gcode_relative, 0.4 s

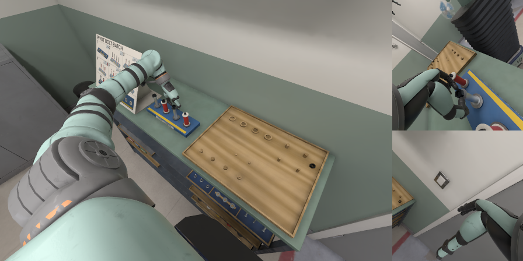R 405 -351 507, 0 0 -100, 100 0 0, 81, tips 13 -10 103, 18 89 104, 3 90 105. L 429 497 92, 1 0 -100, 3 100 0, 13, tips 14 -21 91, 14 -56 92, 6 -37 53. Base. Head 40 47. Camera 99 52 581, 45 44 -77, 64 -76 -6

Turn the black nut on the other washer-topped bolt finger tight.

T1 G91 G1 X0.4 Y-0.3 Z-0.2
T2 G91 G1 X0.6 Y-0.5 Z0.2 A0.0 B0.2 C23.0 S12.7
T2 M100 (thumb) -0.1 0.1 -1.2
T2 M100 (middle) -0.5 0.7 5.2
